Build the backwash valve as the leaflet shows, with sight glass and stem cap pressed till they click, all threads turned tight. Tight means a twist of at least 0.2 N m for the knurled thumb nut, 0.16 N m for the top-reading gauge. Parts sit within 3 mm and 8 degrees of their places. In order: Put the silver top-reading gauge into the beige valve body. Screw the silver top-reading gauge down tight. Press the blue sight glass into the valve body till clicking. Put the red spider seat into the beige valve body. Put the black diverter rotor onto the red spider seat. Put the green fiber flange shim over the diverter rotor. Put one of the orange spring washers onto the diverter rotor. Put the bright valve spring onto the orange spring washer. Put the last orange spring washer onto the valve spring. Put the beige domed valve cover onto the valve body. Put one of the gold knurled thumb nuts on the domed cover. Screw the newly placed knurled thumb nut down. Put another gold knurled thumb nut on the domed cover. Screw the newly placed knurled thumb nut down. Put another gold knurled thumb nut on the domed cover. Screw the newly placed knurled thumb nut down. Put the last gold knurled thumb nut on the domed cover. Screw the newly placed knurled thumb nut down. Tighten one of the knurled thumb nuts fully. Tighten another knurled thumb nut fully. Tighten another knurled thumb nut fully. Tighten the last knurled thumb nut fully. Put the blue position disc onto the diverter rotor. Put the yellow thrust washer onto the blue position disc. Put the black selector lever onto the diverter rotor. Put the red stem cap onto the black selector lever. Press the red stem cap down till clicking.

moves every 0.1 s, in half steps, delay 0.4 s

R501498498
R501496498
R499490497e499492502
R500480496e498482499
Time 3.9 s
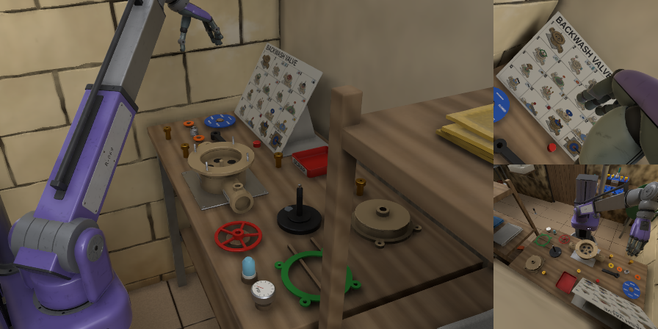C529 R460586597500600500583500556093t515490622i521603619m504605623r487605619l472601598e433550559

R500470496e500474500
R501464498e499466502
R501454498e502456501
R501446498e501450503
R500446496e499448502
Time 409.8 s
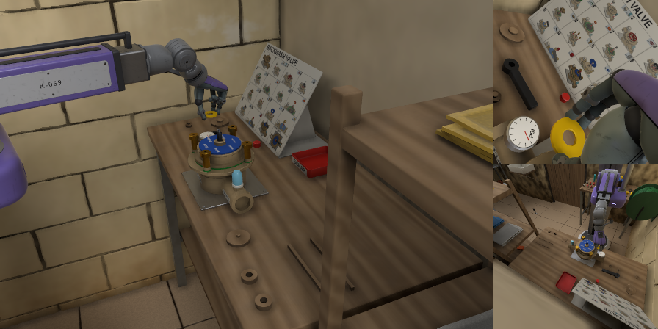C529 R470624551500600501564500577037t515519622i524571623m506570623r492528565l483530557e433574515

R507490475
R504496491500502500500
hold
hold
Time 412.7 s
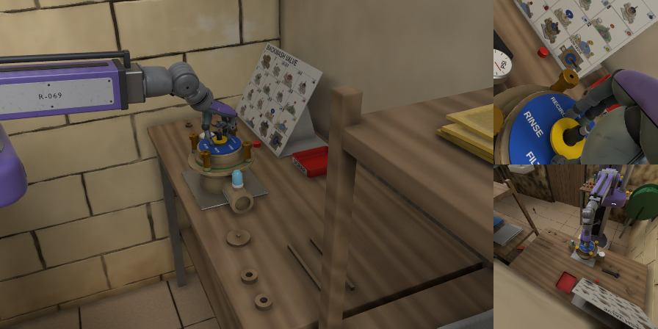C529 R475636534501600499573500568040t515517622i524573623m506572623r491528566l483530557e434583502

Rt500499500l500501506
Rt500502500l500502508
Rr499502504l500502507
Rr499501503
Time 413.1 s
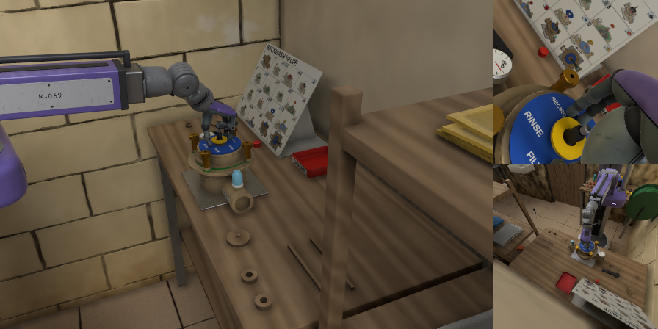C529 R475636534501600499573500568055t515511622i524580623m506581623r492528569l483530561e434583502

hold
R500490500r500500501
R500474500
R498458519501502498500l500500501
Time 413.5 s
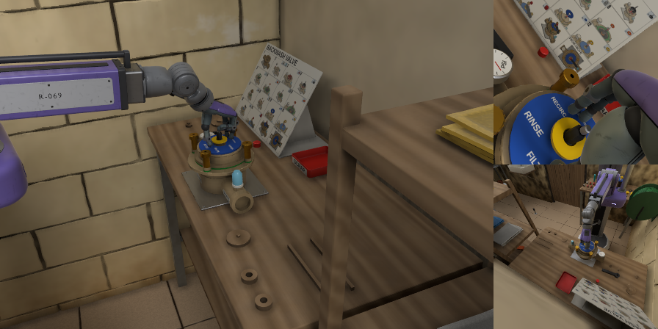C529 R475636534501600499573500568055t515512622i524582623m506582623r491531577l482532569e434583502

R494448550501508498500
R491460586500512500500
R490488612500516500500
R489516625500516500500
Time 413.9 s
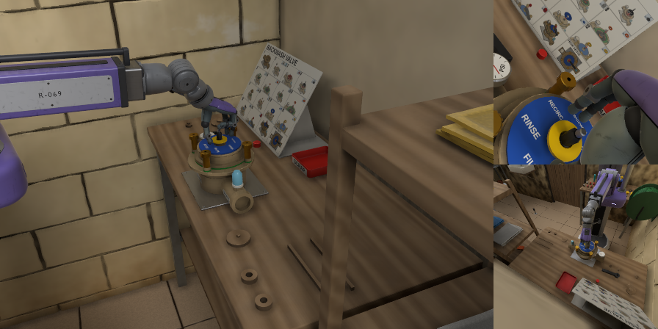C529 R475632535501600499573500568055t515512622i524582623m506582623r491531579l482532570e434580503

R488532627502516501500
R489540625502516501500
R490544623502518501500
R489552620503518499500
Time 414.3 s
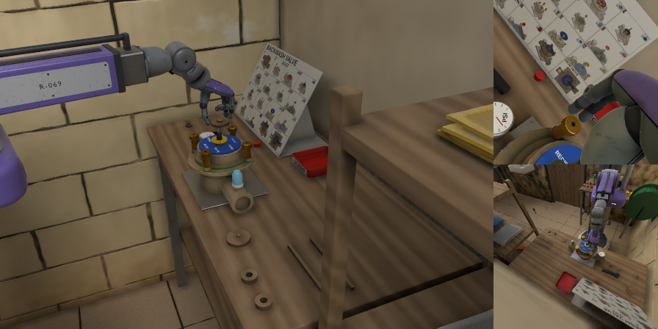C529 R473628556501600499580500560055t515512622i524582623m506582623r491531579l482532570e432577523

R488556616503516499500
R488564607503514499500
R491570591502512501500
R494566566502510501500
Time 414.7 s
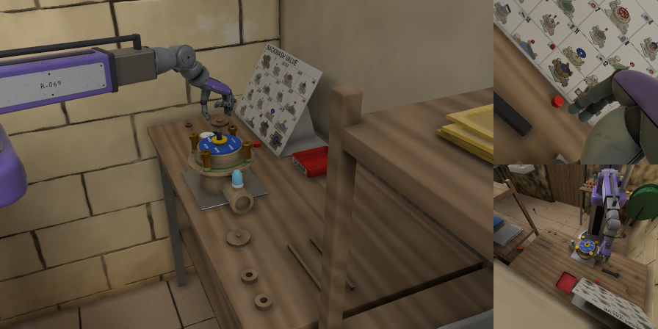C529 R471638581500600499587501550055t515512622i524582623m506582623r491531579l482532570e431585547

R497552536
R497532512
R498514499
hold
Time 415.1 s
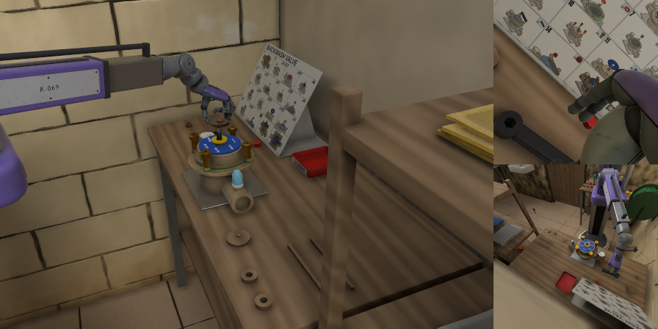C529 R469652601500600499591501542055t515512622i524582623m506582623r491531579l482532570e430597567

hold
hold
hold
R502496496
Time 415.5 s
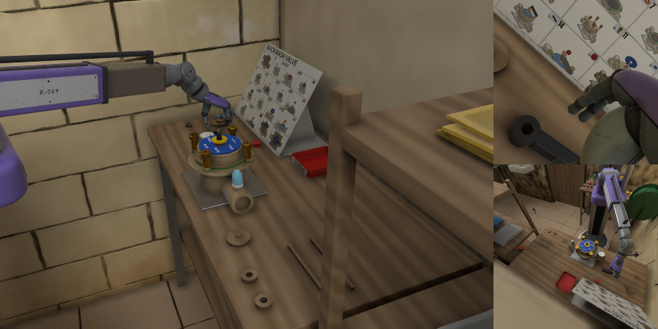C529 R469657603500600500591500542055t515512622i524582623m506582623r491531579l482532570e430601569

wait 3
R499510497t500504500i500498500m500496500
R499524497t500507500i500495500m500492500
R499544497t500510500i500492500
R499558497t499509500i500491500m500494500
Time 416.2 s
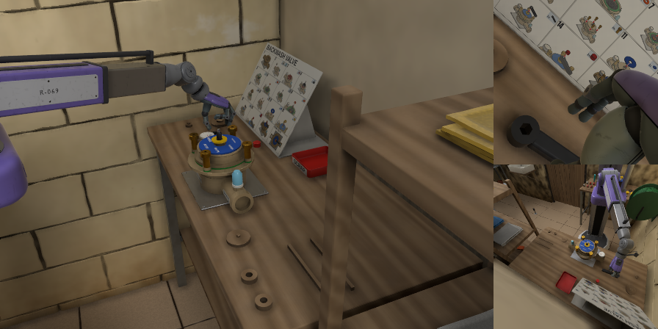C529 R469656602500600500591500542055t515512622i524582623m506582623r491531579l482532570e430601568

R499554497i500496500m500495500
R499536497t500495499i499497499m500498499r500500499
R499516497t501507497i499492499m500492498r500499497l501500499
Rt500501500i500499500m500499500r500500499l500500501
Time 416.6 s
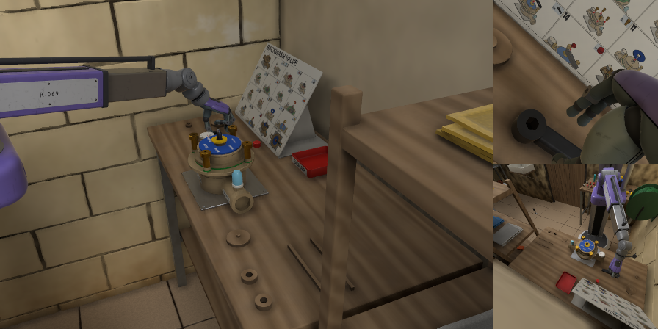C529 R469665602500600500591500542038t515521622i524574623m506574623r491531579l482532570e430608568

Rt501510498i500496500m500495499r500500498l501500499
Rt501518495i499492498m500492497r500499496l501500497
Rt500498501i500502500m500502500r500500501l500501501
Ri500503500m500503501r500500501
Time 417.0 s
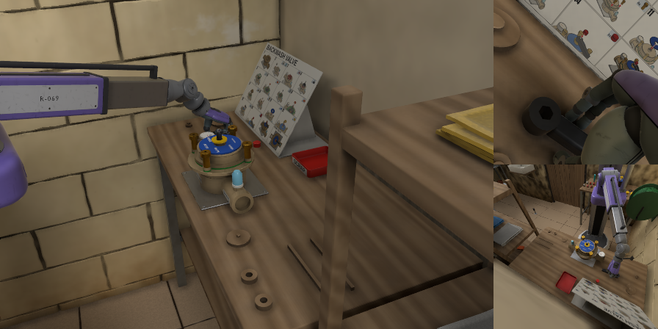C529 R469670602500600500591500542028t515525621i523568623m506568622r491531578l482532569e430613569

Rt500504500i500498500m500498500r500500501l500500502
Rt502519493i499490498m500490497r500499496l501499497
Rt503528488i498485497m499486495l502499496
Rt500499501i500503501m500501501r500501501l500501502
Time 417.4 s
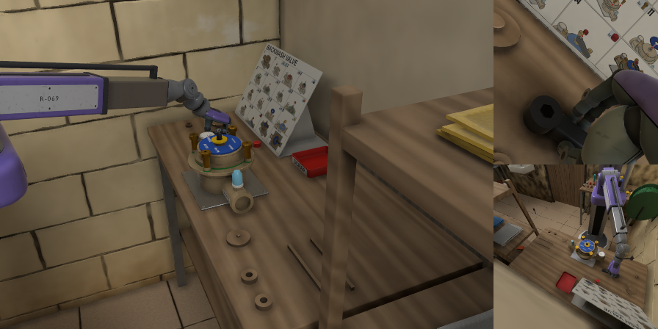C529 R469670602500600500591500542026t515528621i523569622m506568622r491531578l482532569e430613569

Rt500508498i500497499m500496499r500501500l500500501
Rt501519493i499490497m500490496r500499496l501500498
Rt502525489i499487497m499487495r500499496
R499492497i499488497r500499496l502500496
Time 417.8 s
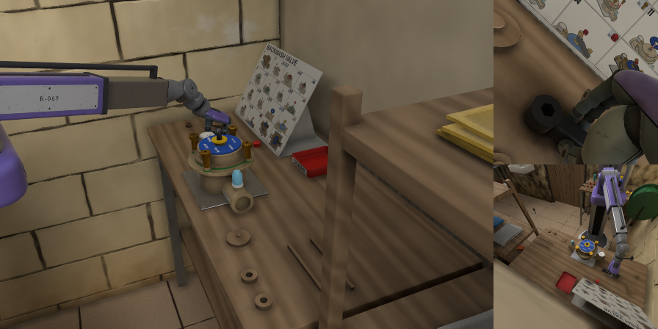C529 R469670602500600500591500542018t516533620i523566623m506566622r492530575l483532567e430613569

R499478497t503524489i499487497m499486495r500499496l501500496
R500454496t503524489i498486496r500499496
R502428492r500499496l501499496
R502404481r500499496l500500496
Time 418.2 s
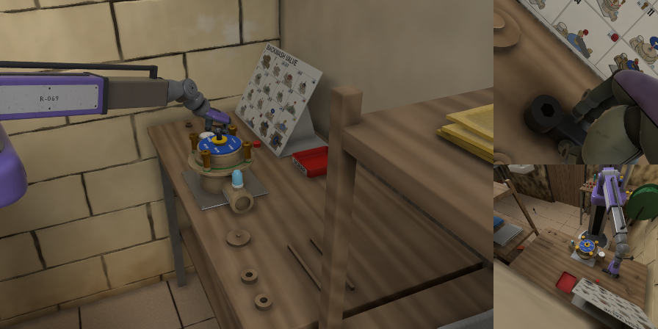C529 R469670602500600500591500542017t516534620i523566622m505565622r492530573l483531565e430612569

R503384469
R506380450r500500496l500500498
R508384429
R512398411r500500496l501500499
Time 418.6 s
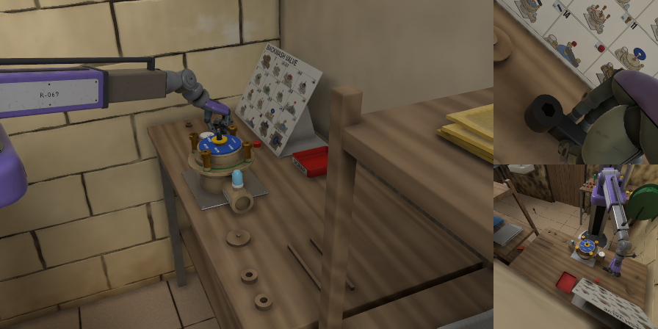C529 R469657601500600500591500542016t516534621i523565622m505565622r492529569l483531560e430601567

R514412398
R516428384500502500500
R516444375
R516456371
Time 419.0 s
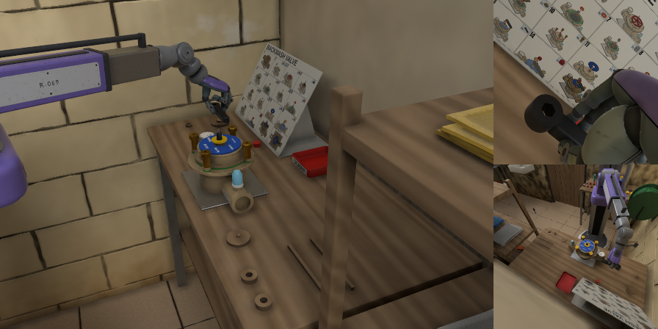C529 R471634588500600500591500542016t516534621i523565622m505565622r492529566l483531557e430582555

R516464369
R517468367
R517472367
R518476376t501525489
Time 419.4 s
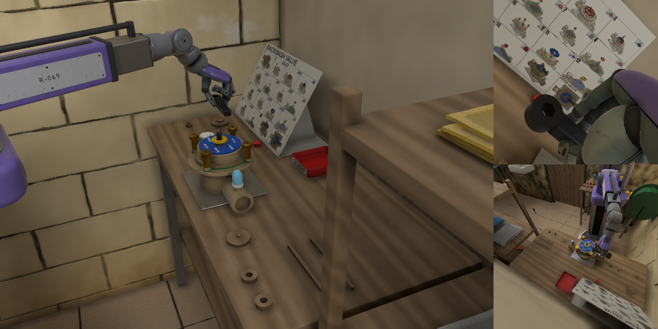C529 R474622564500600501591500541016t516534621i523565622m505565622r492528565l483531556e431572533

R514482392
R512492417
R505502445
R503506470498502499500
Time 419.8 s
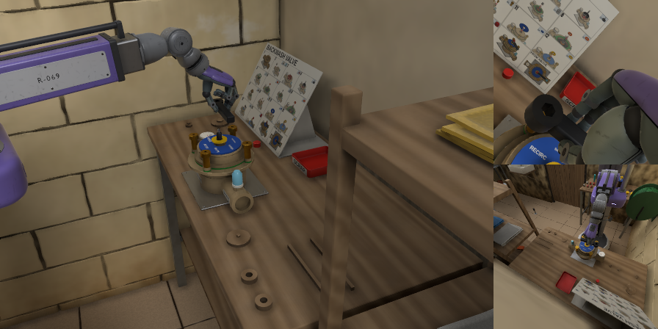C529 R478616538500600501591500541016t516534621i523565622m505565622r492528565l483531556e432567510

R501504487
hold
hold
hold
